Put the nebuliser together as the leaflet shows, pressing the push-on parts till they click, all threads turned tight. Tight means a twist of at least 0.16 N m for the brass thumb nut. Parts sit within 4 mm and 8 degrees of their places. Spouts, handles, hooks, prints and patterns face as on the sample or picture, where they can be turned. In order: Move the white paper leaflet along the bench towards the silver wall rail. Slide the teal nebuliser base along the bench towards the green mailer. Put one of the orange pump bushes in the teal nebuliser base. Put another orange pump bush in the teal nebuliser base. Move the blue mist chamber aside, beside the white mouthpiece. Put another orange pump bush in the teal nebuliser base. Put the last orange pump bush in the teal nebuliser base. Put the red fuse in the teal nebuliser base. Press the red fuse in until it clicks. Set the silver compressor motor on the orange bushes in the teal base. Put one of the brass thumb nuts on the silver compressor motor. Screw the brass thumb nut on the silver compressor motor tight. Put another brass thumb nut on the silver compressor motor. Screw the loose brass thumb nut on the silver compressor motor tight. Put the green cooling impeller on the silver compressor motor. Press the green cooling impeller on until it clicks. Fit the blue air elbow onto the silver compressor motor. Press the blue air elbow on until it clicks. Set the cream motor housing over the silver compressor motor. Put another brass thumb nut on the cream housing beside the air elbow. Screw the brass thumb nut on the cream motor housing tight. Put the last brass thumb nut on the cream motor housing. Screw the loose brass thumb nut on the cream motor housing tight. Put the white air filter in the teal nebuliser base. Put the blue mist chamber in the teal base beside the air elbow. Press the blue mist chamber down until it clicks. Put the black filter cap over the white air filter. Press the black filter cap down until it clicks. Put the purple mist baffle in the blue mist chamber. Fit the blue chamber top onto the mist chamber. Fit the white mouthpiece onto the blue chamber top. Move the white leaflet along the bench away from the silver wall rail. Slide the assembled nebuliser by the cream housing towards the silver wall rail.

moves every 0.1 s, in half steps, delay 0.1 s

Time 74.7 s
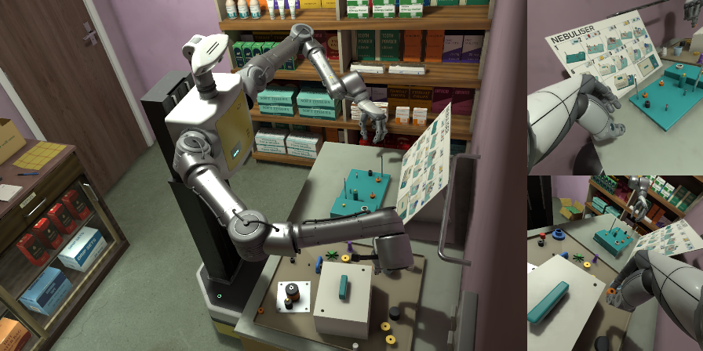C541 R537759437488599501517501599004t516537634i517564636m507549568r489546560e458703427 L561769592485593466425511565032t515473634i525426636m507425635r489457571e505703700

R494456611503468501500t500509498i501491497
R493466614502466499500t501508498e533486520
R494474615502464499500t501512496i501489496
R494482615503464501500t501513496i502488496
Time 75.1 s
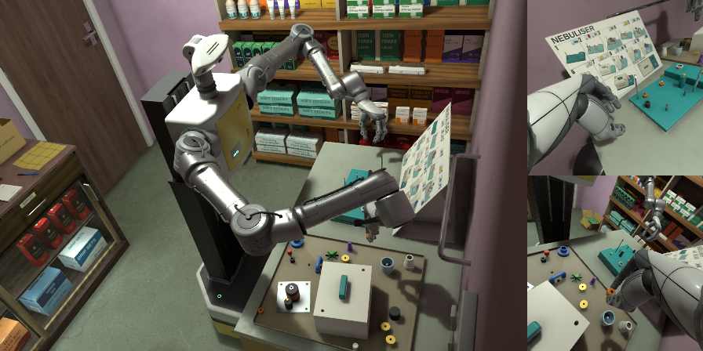C541 R536750459487599498494501600004t516536634i517564635m507549568r489546560e461700429 L561768592485593466425511565032t515473634i525426636m507425635r489457571e505703700

R495488617501464502500t501513496
R495494617500466500500t501514496i502487496
R493498618502466499500t501514496i502486496e557506549
R492504616503466501500t501514496e558504553
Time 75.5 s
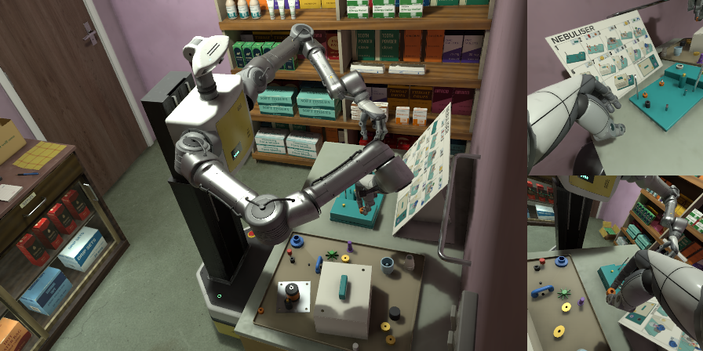C541 R535747482488599495469501595004t516537634i517564635m507549568r489546560e470700435 L561768592485593466425511565032t515473634i525426636m507425635r489457571e505703700

R492510616503466501500t501512496i502487495
R491518614500466500500t501509497i502490496
R494518611502466499500t500507498i501493498
R492526610502466499500t501508498m500500501
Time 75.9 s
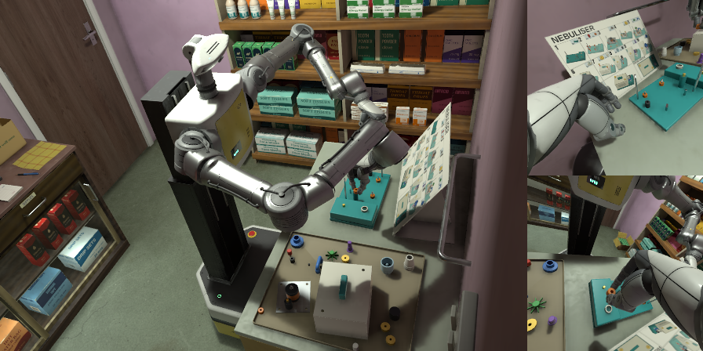C541 R534749506489599493447500585004t516536634i517564635m507548567r489546560e482702447 L561769592485593466425511565032t515473634i525426636m507425635r489457571e505703700

R492532610502466499500t501512497i501489497r500500501e553518580
R492538605499468498500t501513496i502487495
R493544596500472500500t501510497i502489496
R493552579502476499500t500508498i501491497r500500499
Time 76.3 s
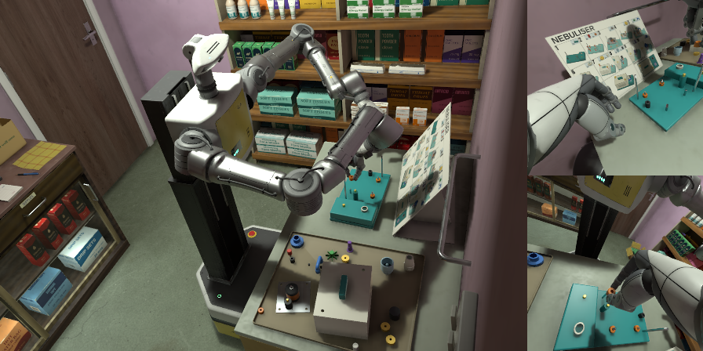C541 R533756529491599490428500570004t516537634i517564636m507548568r489546561e493706463 L561768592485593466425511565032t515473634i525426636m507425635r489457571e505703700

R494556560502482499500t500508498
R494560536501488497500t501511497i502490497
R496564517t501511497
R497560503t501510497m500500499e501528515
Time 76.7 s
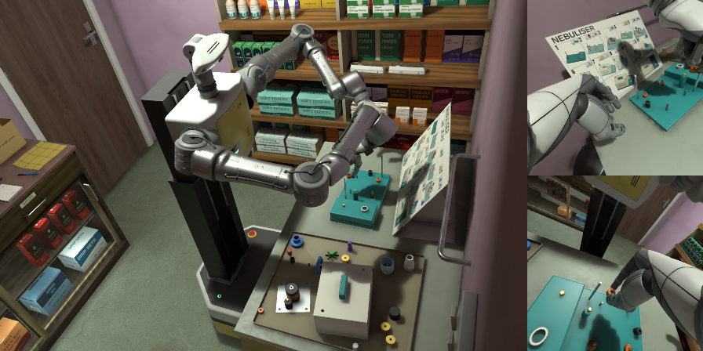C541 R533768542492599489420500559004t516536634i517564635m507548568r489546560e498713475 L561769592485593466425511565032t515473634i525426636m507425635r489457571e505703700

R497552499500500500500t501509497e497524510
R499532498
R497516499t501509497i501491497
R497502499t501511497i501489497
